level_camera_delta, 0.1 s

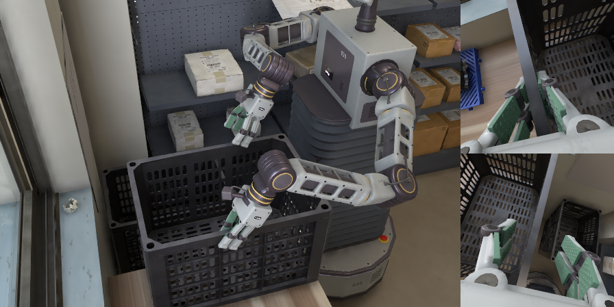R 24 880 1156, -48 87 -14, -28 0 96, 75. L 0 941 797, -48 87 -14, -29 0 96, 13. Camera 1220, 0 64 77, 100 0 0

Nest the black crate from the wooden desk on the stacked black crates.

R491533493500500500500 L500500500500500500487
